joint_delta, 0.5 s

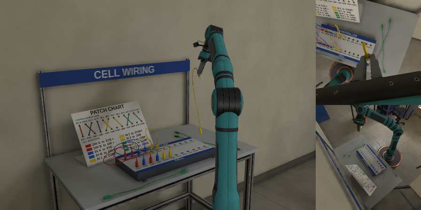R joints 39 2 63 19 106 119, 552 -313 468, 30 16 -94, 47 -88 0, 11. Camera -680 878 694, 79 -57 -24, -59 -81 -2

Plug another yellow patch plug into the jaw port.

R500500500500500500489
